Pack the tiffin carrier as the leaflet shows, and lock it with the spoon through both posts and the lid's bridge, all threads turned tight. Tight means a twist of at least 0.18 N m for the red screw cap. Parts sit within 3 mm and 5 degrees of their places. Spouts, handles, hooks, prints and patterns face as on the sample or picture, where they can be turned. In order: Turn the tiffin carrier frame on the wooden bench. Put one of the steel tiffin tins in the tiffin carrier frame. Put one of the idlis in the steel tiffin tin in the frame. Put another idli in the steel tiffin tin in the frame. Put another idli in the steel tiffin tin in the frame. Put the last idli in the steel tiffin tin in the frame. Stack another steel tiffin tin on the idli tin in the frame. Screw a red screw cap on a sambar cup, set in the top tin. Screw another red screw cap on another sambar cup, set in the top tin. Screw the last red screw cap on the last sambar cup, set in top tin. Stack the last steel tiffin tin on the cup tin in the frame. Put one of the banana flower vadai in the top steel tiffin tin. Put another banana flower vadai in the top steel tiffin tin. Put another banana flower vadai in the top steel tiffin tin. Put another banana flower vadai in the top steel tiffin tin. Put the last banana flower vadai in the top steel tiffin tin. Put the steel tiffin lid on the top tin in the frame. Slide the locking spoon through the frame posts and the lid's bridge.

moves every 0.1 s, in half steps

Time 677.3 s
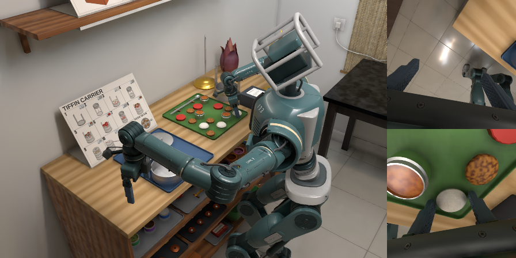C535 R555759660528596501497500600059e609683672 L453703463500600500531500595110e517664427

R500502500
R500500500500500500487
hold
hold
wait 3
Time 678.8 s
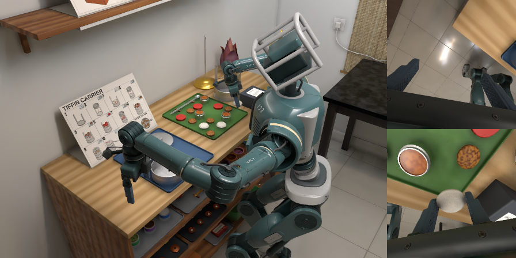C535 R554744661528596501497500600048e613683671 L453704463500600500531500595110e517664427

R501402540500494500500
R500412556499494498500
R500422566499492498500
R500444556
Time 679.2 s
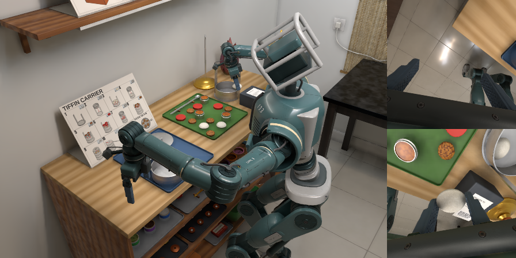C535 R554724673527596501491501600048e613681671 L453704463500600500531500595110e517664427

R499466538502496499500
R499478531502496499500e496482501 Le501500502
R500478533500496500500e499476498 Le500502500
R500474536501496502500e496474498
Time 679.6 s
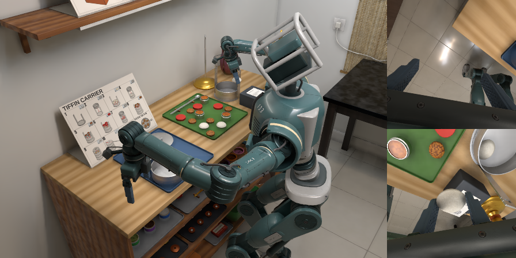C535 R554719680528596502489501599048e612679671 L453703463500600500531500595110e517664427

R501468550501494502500e496472498
R501460573500490500500e489466499
R501454590502488499500
R499448597502488499500
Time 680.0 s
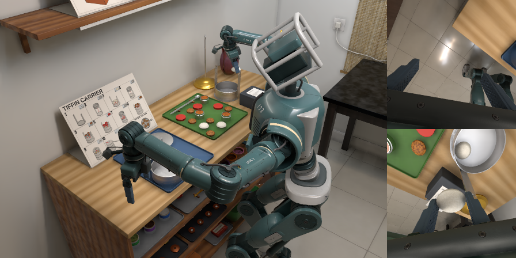C535 R554710696527596504482501598048e610672671 L453704463500600500531500595110e517664427

R501454596500488500500e464470500
R499462597500488500500e454472500
R501490583502490499500
R498526557
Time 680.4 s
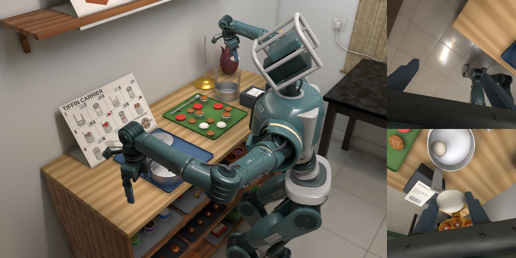C535 R555705714527596506475501597048e602666671 L453703463500600500531500595110e517664427

R499562531503496500500
R498588514e506540508
R500592503e509544508
R500574500500500500500
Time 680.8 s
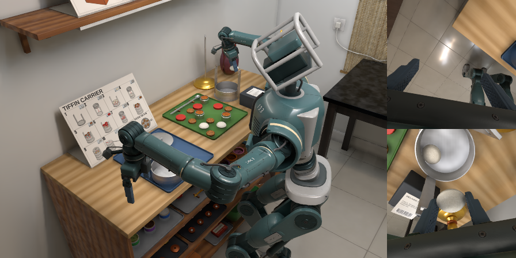C535 R555721717528596507474501596048e602672672 L453703463500600500531500595110e517664427

R499546498
R500522500
hold
hold
hold
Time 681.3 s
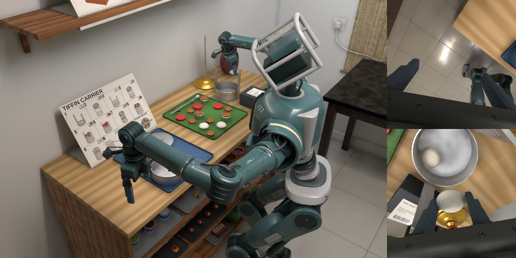C535 R555727717527596507473501596048e602674672 L453703463500600500531500595110e517664427

R499518498
R500542497
R502562499
R501574502
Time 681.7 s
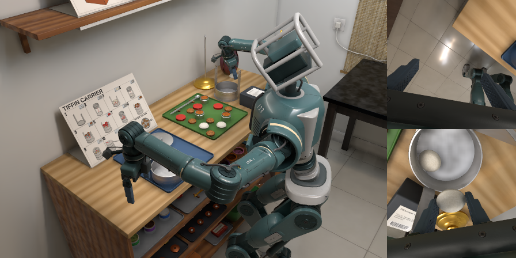C535 R555732717527596507473500596048e602676672 L453704463500600500531500595110e517664427

R501580502e495526504
R500578500
R500566500
R498550501
